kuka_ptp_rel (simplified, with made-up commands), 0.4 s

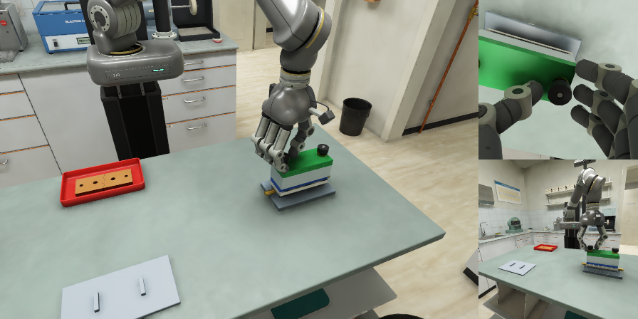R joints -46 47 -29 80 5 69 69, 629 303 134, 0 0 -100, 26 -97 0, 35, tips 0 -30 176, 30 27 178, 0 28 178, -30 28 178. Torso joints 837. Base. Camera 1121 -7 545, -74 30 -60, 36 93 2

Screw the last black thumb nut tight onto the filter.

PTP_REL {A1 6.79, A2 -2.45, A3 11.13, A4 0.75, A5 -8.82, A6 -2.75, A7 -40.22}
GRIP(35.0)
SET_index({index_x 0.0, index_y 1.0, index_z -0.1})
